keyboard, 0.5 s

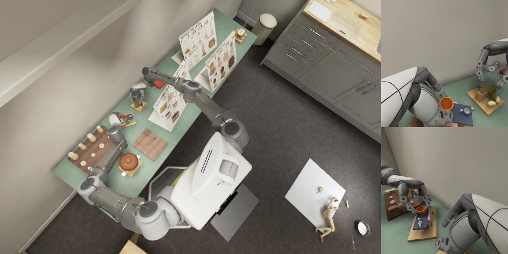R -137 1285 643, -1 80 -60, -100 0 1, 13, tips 15 30 134, 16 71 135, 7 47 80, -11 44 71. L -214 1309 531, 38 82 44, 74 2 -68, 15, tips 15 -29 134, 17 -73 135, 7 -49 68, -11 -47 60. Base. Camera 2151, 18 92 35, 98 -19 0

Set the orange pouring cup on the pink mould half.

L> z10 thumb -1 10 0 index 0 -9 0 middle 0 1 6 ring 0 2 5
